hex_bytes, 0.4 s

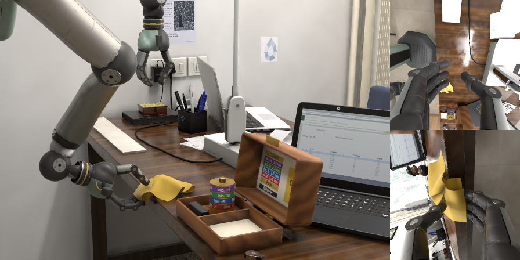R -146 527 1464, 84 41 36, -38 91 -15, 33, tips 0 -26 145, 23 24 147, 0 25 147, -23 25 146. L -119 274 1709, 0 100 0, 92 0 38, 22, tips 0 21 145, 23 -19 147, 0 -19 146, -23 -19 146. Base. Camera 529, 0 24 97, 100 0 0

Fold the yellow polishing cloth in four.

8057E97DF800800800D968008447FF8007B98008007B88008007C4800800800800800800800D31800800800800800800800800800800800800800800800
